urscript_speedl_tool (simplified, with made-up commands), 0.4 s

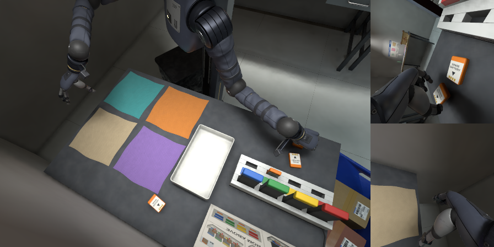R -513 691 531, 0 100 0, -88 0 -48, 96, tips 15 -12 123, 21 106 124, 4 106 125, -13 107 122, -28 104 102. L 467 844 350, 27 87 42, -84 0 54, 39, tips 15 -9 125, 15 -84 125, 6 -44 74, -10 -40 66, -21 -39 60. Base. Camera 891, -5 88 48, 100 6 0

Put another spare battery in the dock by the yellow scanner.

right: speedl(in_tool([0.000, 0.000, 0.000, 0.00, 0.00, 0.00]), a=5)
right: rq_move(0)
right: set_thumb([0.000, 0.000, 0.000])
right: set_index([0.000, 0.000, 0.000])
right: set_middle([0.000, 0.000, 0.000])
right: set_ring([0.000, 0.000, 0.000])
right: set_little([0.000, 0.000, 0.000])
left: speedl(in_tool([0.032, -0.001, 0.058, 0.00, 0.00, 0.00]), a=5)
left: rq_move(150)
left: set_thumb([0.000, 0.000, 0.000])
left: set_index([0.000, 0.000, 0.000])
left: set_middle([0.000, 0.000, 0.000])
left: set_ring([0.000, 0.000, 0.000])
left: set_little([0.000, 0.000, 0.000])
set_base([0.000, 0.000, 0.000])
